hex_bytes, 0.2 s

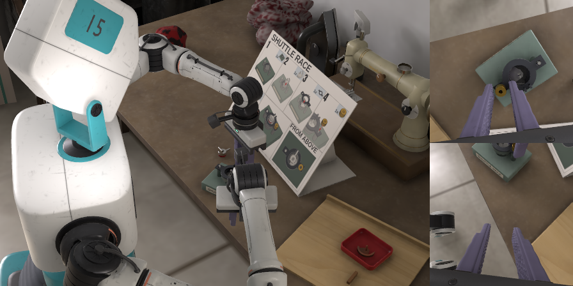R 67 1078 1029, 0 90 43, 100 0 0, 37. L 75 1111 1232, 0 100 0, -48 0 88, 27. Camera 1189, 0 63 77, 100 0 0

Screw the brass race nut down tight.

800800800800800800B568008008008078072B9CA5
